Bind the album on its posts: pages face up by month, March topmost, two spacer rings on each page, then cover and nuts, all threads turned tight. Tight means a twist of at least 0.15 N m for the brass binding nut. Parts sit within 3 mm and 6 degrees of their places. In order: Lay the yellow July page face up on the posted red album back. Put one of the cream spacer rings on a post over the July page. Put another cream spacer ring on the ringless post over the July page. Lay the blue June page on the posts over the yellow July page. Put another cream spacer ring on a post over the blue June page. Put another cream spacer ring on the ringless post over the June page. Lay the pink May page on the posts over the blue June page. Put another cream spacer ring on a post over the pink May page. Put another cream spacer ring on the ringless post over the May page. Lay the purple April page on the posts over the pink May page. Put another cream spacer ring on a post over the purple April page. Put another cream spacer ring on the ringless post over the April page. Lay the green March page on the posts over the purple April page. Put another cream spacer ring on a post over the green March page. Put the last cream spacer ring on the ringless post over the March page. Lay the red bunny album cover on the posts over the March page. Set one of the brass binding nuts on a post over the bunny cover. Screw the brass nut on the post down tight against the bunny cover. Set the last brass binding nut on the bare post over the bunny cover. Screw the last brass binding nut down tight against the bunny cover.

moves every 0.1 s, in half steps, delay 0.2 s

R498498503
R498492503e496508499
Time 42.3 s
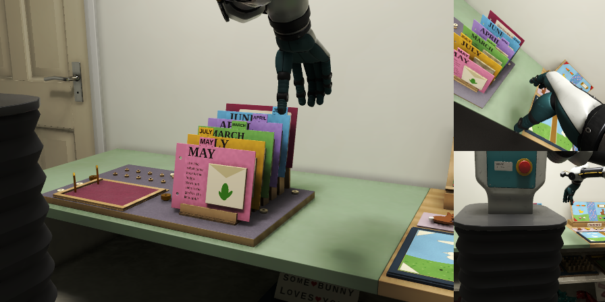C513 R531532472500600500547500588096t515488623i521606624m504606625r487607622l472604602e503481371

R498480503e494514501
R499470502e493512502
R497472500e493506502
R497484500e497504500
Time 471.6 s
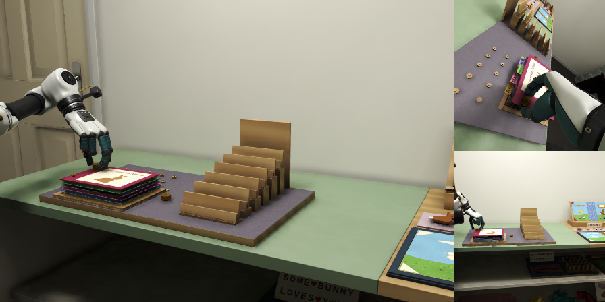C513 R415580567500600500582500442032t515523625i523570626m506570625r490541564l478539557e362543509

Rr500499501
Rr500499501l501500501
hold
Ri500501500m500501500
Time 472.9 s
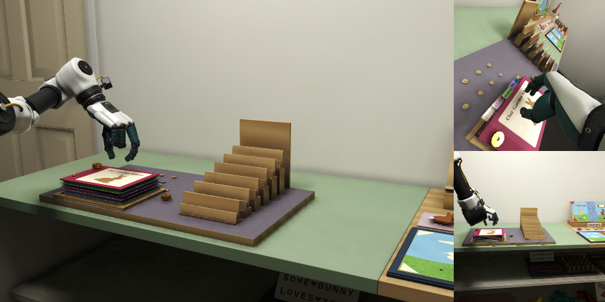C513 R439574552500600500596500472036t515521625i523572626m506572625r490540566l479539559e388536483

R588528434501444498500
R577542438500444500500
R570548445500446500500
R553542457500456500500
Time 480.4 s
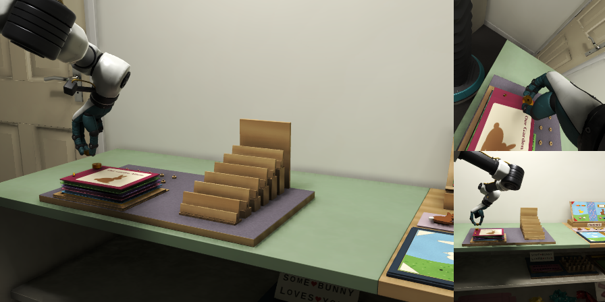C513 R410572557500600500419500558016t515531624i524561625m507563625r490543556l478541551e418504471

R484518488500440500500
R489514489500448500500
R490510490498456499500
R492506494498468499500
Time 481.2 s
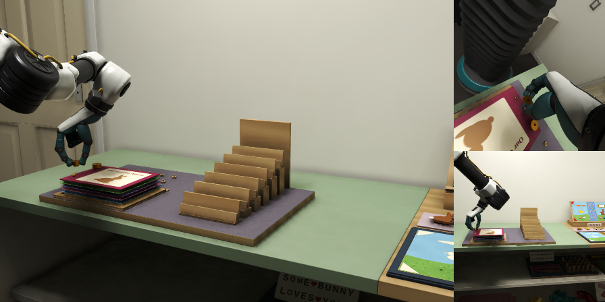C513 R405578554500600500400500500016t515531624i524561625m506563625r490543556l478541551e407522483

R499498502
hold
hold
hold
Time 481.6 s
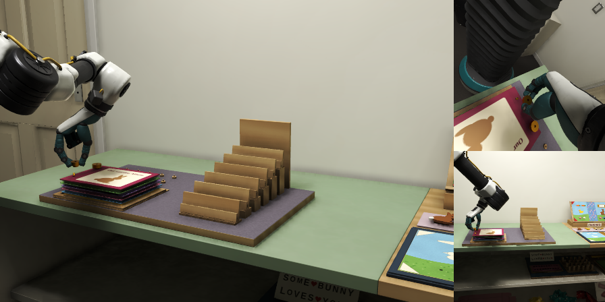C513 R405578554500600500400500499016t516531624i524561625m506562624r490543556l478541551e406522483

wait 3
R498498496
R498500493
R497502488
R496504482t500511497
R497506480
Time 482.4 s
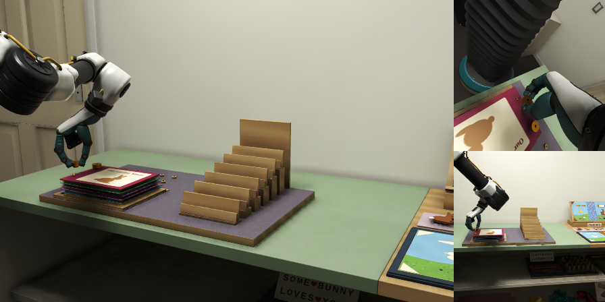C513 R405578553500600500400500499016t516531624i524561625m506562624r490543556l478541551e407521482

R496506482
R499506489
R499506494
R498506499
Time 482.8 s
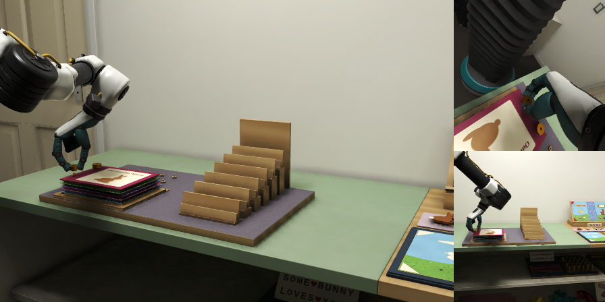C513 R405580550500600500400500499016t515531624i524561625m506562624r490543556l478541551e408519478

R497506500t500511497m500496499
R497504500
R499502502
R499500502
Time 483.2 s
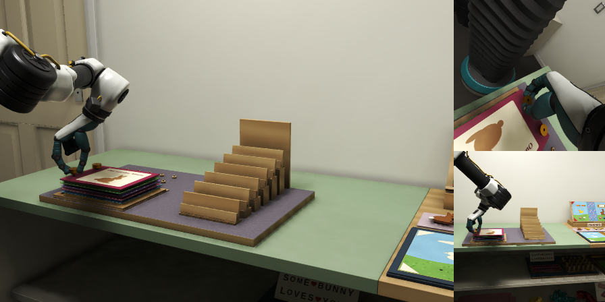C513 R405582549500600500400500499016t515531624i524561625m506563625r490543556l478541551e407520478

R497500500
hold
hold
R497498500500514500500t501509498i499496499
R496496502500530500500t501508498
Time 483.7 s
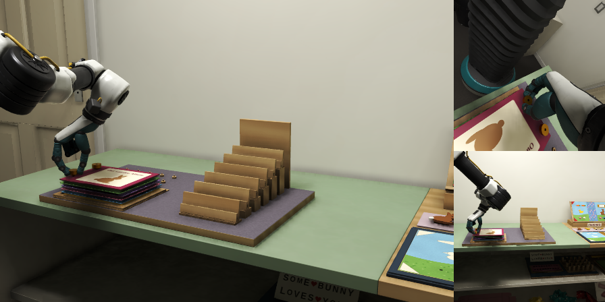C513 R405582549500600500400500499015t515531624i524560625m506563625r490543556l478541551e407521479

R499496502500550500500m501496499
R499498502500564500500t501507498i499497499
R500498500500578500500m500497499r500500501
R501498498500588500500t501506499m500497499l500500501
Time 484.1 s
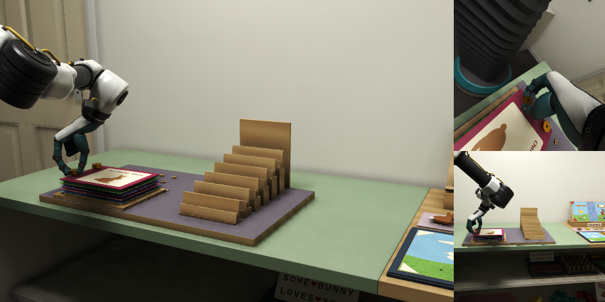C513 R405582549500600500404500528016t515531624i524560625m507563625r490543556l478541551e411513471

R502498497500590500500t501505499i499497499r500499502
R501498498500582500500
R498498499500570500500l501500501
R498500499501566498500
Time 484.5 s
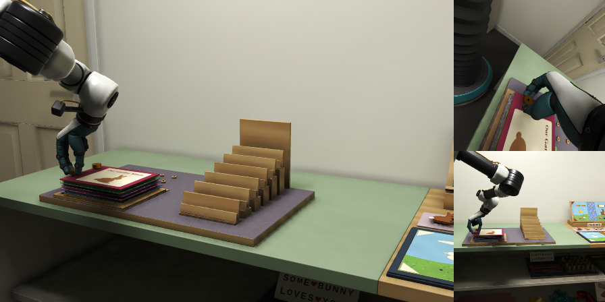C513 R405582549500600500429500570017t514532624i524562625m507565626r490542557l478541552e419497462

R498498499501564498500
R496498499500566500500
R497498500500568500500
R497500500498568499500
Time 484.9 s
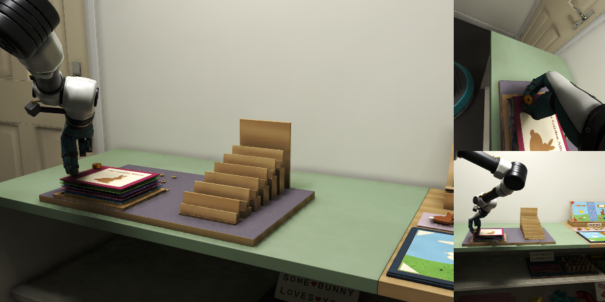C513 R405582549499600500465500594017t514532624i524562625m507565626r490542558l479541553e415498455

R497500500500578497500
R497500500500592497500
R497498500500606497500
R497498500498612499500
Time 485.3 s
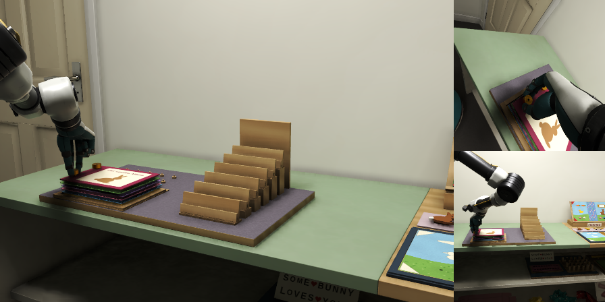C513 R404582549499600500512500599017t514532624i524561625m507565626r490542558l479541553e397515447

R497498500498616499500
R499500502497620500500
R498500503497626500500t502503499m500495498r500500501l500499501
R496500502497628500500
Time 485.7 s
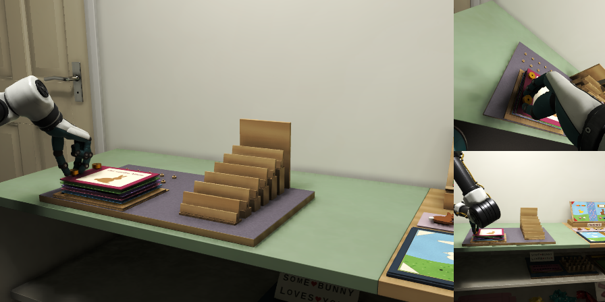C513 R404582549500600501576499565017t515532624i524562625m507565626r490542558l479541553e365538456

R496498502497632500500
R499498502497632500500t502506499i499495499m499493498r500500499l500500499
R500498500496626499500t501508498i499494498m499493497l500501498
R500496500496586499500t501509498r500501498
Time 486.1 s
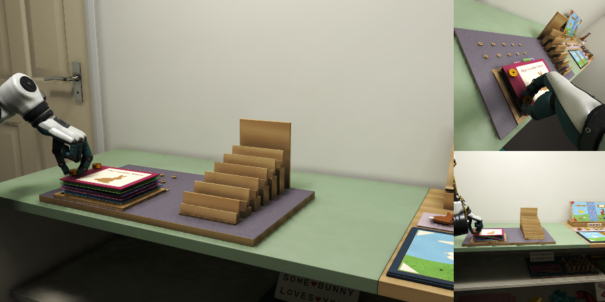C513 R405582550500600502599501487017t515531624i524562625m507564625r490542559l478540554e352546480

R498496499497542500500t501509498
Rt501508498i499496499m500495498r499501498
hold
Ri499497499m500496498
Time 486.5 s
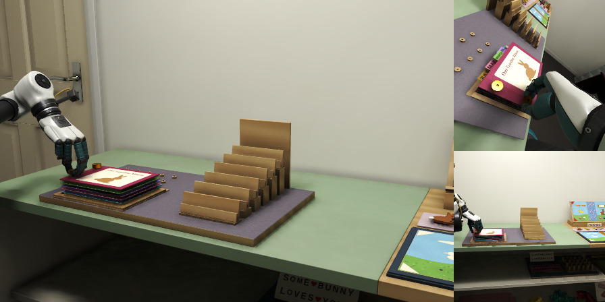C513 R405582550500600501581500442016t515531624i524560625m506563625r490543557l478541552e354546491

R497498500497492500500t501504499i500498499m500498499
R497498500497476500500t500501500i500499500m500499500r501500500
R496498499500448500500t500498500i500502500m500502500
R493498500502416501500t499496500i500504500m500504500
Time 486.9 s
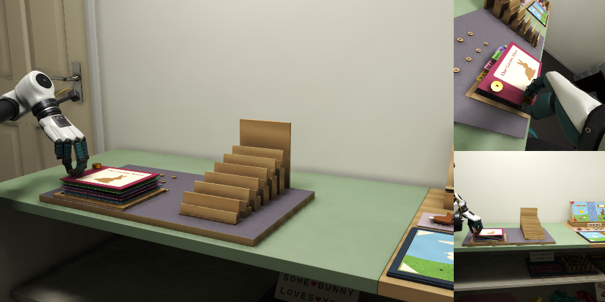C513 R405582550500600500583500444016t516531624i524561625m506563625r490543556l478541551e353547490

R493498500500390500500t499494500i500507500m500506500r500499502l500500501
R496496499501382498500i500507500m500506500r500498504
R497496498501378498500m500502500l501498505
R498496499503378500500t500499500i500502500r500497504l500499503
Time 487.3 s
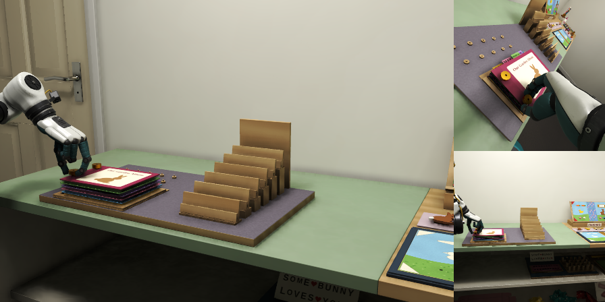C513 R404582549499600499600501498026t515526624i524567625m506568625r491542557l478541552e353545473

R498498499502378501500r499499505
R500498500502384501500i500499500l500500502
R498498499502388501500r500501503
R499496502502388501500r500500502
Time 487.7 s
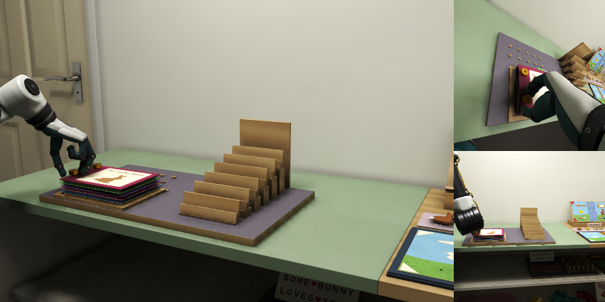C513 R404582549500600499572500570030t515524624i524570625m506569625r490540563l478540555e374532451

R499496502502392501500l500500502
R500496503500408500500r500500501
R500498503500424500500
R499498504499432502500
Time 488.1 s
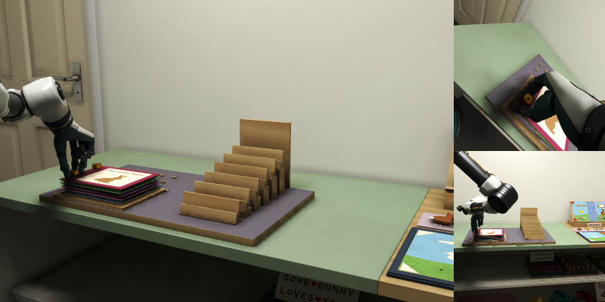C513 R405582548500600500508500600030t515524624i524569625m506569625r490540566l478540558e404509448

R500498503499434502500
R500496503500434500500l501499501
R502496501500434500500
R500496503500436500500
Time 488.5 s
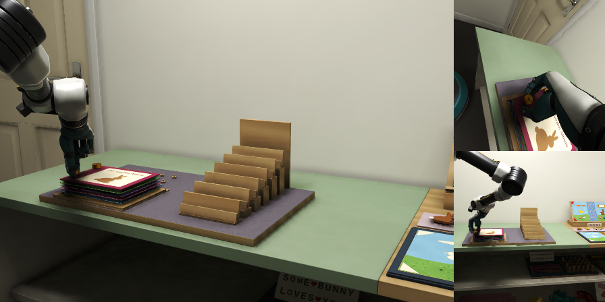C513 R405583548500600500462501593030t515524624i524569625m506569625r490540566l478540559e417496457

R499498502499428502500
R498498503499416502500
R495496504500406503500
R494496505500400503500
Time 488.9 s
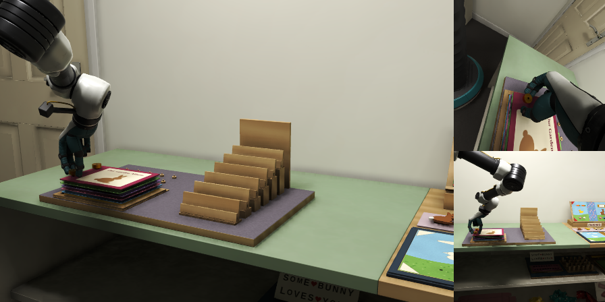C513 R406583549501600500426501567030t515524624i524569625m506569625r490540566l479539560e417502464

R493496502500400500500
R493498502498424499500
R494498501498462499500
hold
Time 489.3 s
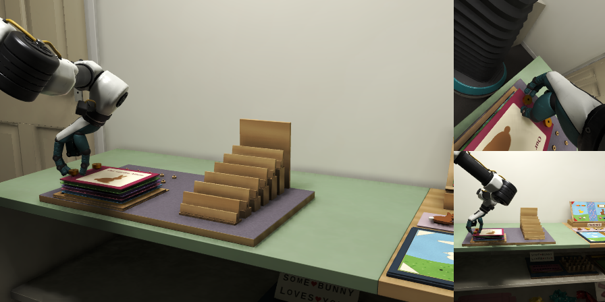C513 R405582549500600501400500509030t515524624i524569625m506569625r490540566l479539560e408519477

hold
hold
hold
R500498500500504500500t500505500i500495500m501496501
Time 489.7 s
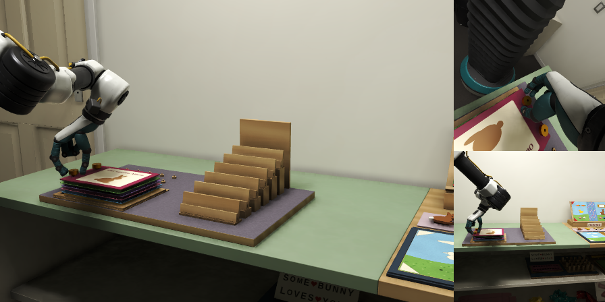C513 R405582549500600500400500499030t515524624i524569625m506569625r490540566l479539560e407521479

R500498500500508500500
R500498500498510499500t500505500i500495500m500495500
R500498500498510499500t500503499m500498499
R499496502500510500500t501511497i499495499m500495498r500500498l500500499
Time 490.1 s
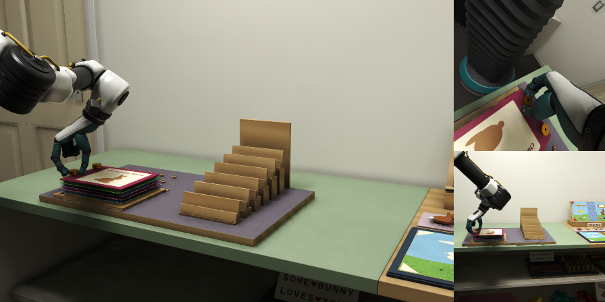C513 R405583549500600500400500503022t515528625i524565625m507566626r490540566l479539560e407520478

R497496500500512500500t502519494i498491497m500492497r500500497l500500497
R497496500500518500500t502520493i498490496m499490496l501500497
R497498500500528500500i499491497r500500497
R498496499500554500500t503518494r500500497l501501498
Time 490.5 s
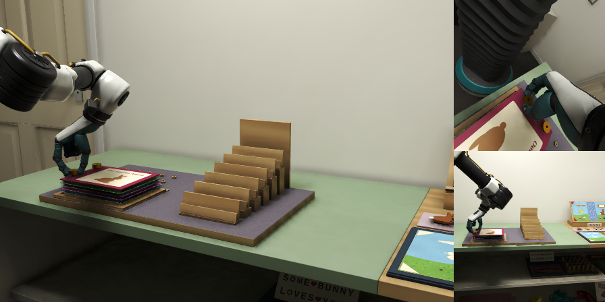C513 R405583549500600500401500510016t514531624i523562625m507563625r490540564l479539558e409518476

R500496497501578498500t503517495m500492497l500500498
R501496496501588498500m500493497r500500497l500500498
R500498497500582500500t502515495r500500497l500500498
R500498497500574500500t502513496i498492497m500493497l500501498
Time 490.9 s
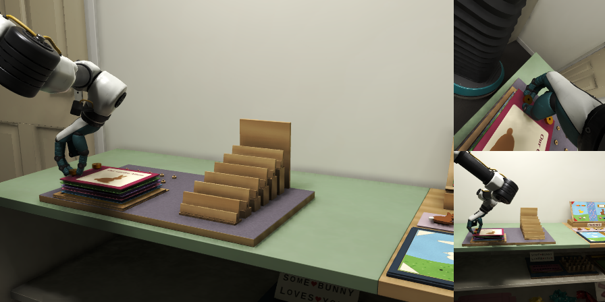C513 R405583549500600500412500547015t514532624i524562625m506563625r490540561l479539555e416505466

R498498499500570500500t502510497i498493498m500493498r500501498l500501498
R498498499501568498500t502509497r500501498l500501498
R497498500501566498500
R497498500501564498500t501509498r499501499l500501499
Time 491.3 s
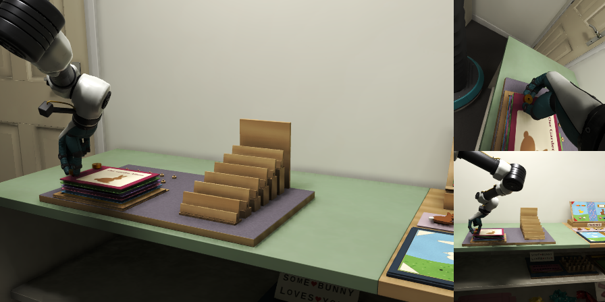C513 R405583549500600499444500583016t515533624i524563625m506564625r490540558l479540553e418495459

R497498500500570500500t501509498l500501499
R497498500500578500500
R497498500498586499500t501508498i499494499m500495498r500502499
R497498500500596497500t501507498
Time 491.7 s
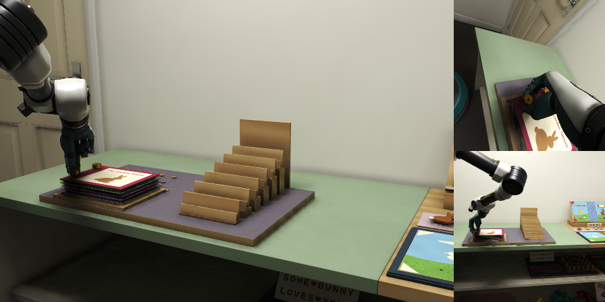C513 R405582549499600500485500599016t515532624i524563625m506563625r490541557l478541551e408505450

R497498500500606497500t501506498i499495498m501496498
R497498500500616497500t501505498i499496498
R499498502498618499500t501504499i499496499m500497499
R498498503498622499500t501505499i499494499m500495498l500500501
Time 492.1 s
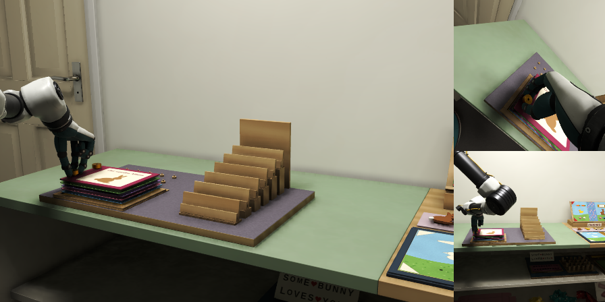C513 R405582549499600501547500588017t515532624i524563625m506564625r490543556l478542551e380528449

R498498503497622500500t501510497i498492498m499493497
R498498503497620500500t501512496
R498498503497620500500t502511497m500494498l501500500
R499498502496620499500t502510497i499494498m500495498
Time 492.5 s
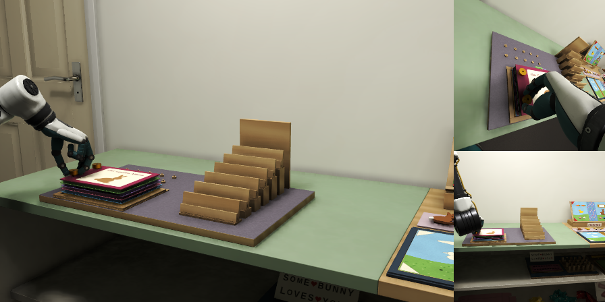C513 R405582549499600501596500529016t514531624i524563625m506563625r490543556l478542551e355544468

R502498501497622500500
R502496501497594500500
R502496501496552499500
R500496500t503513497
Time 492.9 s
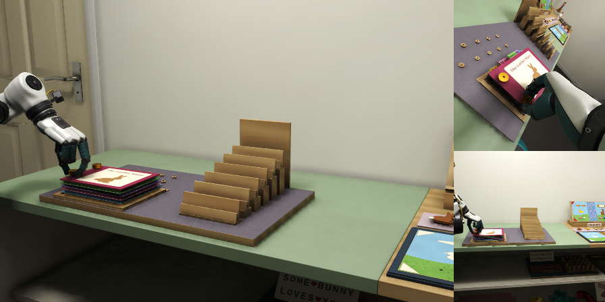C513 R405583549500600501588501453016t514530624i524562625m506562624r490543556l478542551e353546489

R498496499498504499500t503514496
Rt504515496
Rt504514496
R500496500497496500500t503510498i499497499m500497499
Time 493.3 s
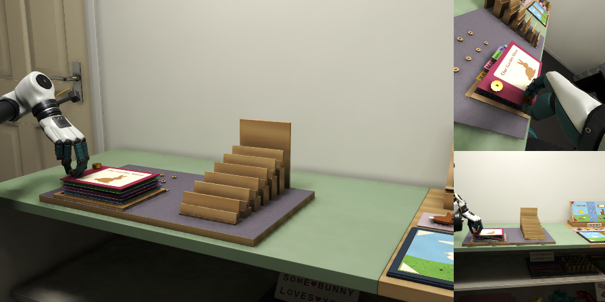C513 R405583549500600501581500442016t513530624i523561625m506562624r490543556l478542551e354546491

R500496500499480502500t500503500i500499500m500499500
R497498500500458500500t500499500i500501500m500501500
R496498499500424500500t500497500i500503500m500504500
R493498500498398499500t500496500i500505500m500505500
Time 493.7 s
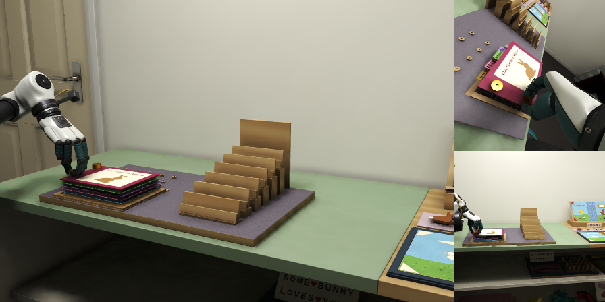C513 R405582550500600500586501448018t514529625i523562625m506562624r490543556l478542551e353546488

R494496498498384499500t500496500
R494496498501380498500i500503500r500499502l500499501
R497498498500380500500i500502500m500502500r500500504l500498504
R498498499500378500500t501499500i500502500m500502501r500499504l500499503
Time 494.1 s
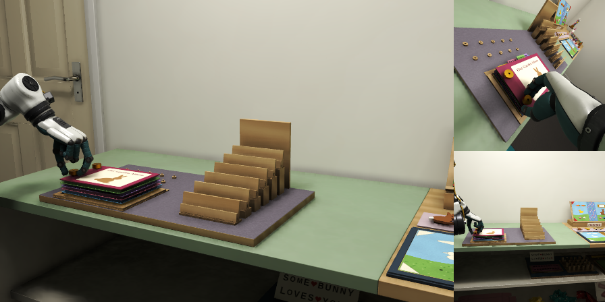C513 R405582549500600500598500521027t514525624i524567625m506567625r490543556l478542551e355544468

R498498499502382501500r500498507l501499505
R498498499502386501500l501499504
R498498499502388501500l501499504
R500496500500390500500r500500502l500500502
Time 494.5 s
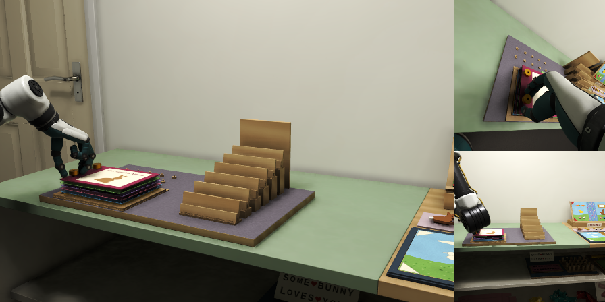C513 R405583549500600500562500578030t514524624i524569625m506569625r490541562l479540556e380528449

R500496503499402502500l500500502
R500498503499420502500r500500501l500500501
R500498503500430500500
R502498501500434500500
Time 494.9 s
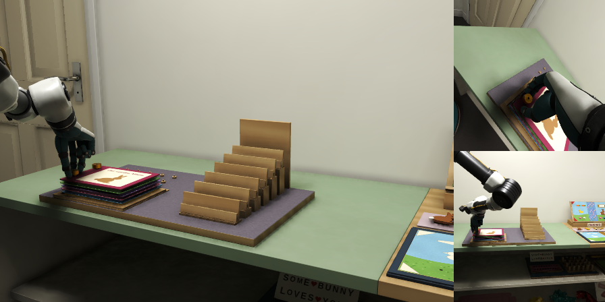C513 R405582548500600500492500600030t515524624i524569625m506569625r490540566l479539559e407506450

R503498502500434500500
R503498502500436500500
R500496503500434500500
R499496502499430502500
